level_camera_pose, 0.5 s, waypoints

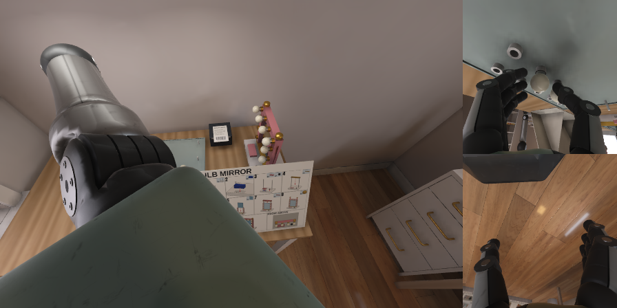R 264 1116 -313, 8 99 -9, 73 1 69, 126, tips 0 -79 143, 23 77 145, 0 78 144, -23 78 145. L -398 718 452, 32 89 -33, 66 4 75, 42, tips 0 31 145, 23 -29 147, 0 -29 147, -23 -28 146. Base. Head 49 53. Camera 1527, 0 80 60, 100 0 0
R566779172508599491573501569126t500500500i500500500m500500500r500500500 L400680363532589467566504575042t500500500i500500500m500500500r500500500 B500500500 E500500

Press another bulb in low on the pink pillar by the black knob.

Rt500499499 L400680363532589467566504575025t500491500i500509500m500509500r500507500
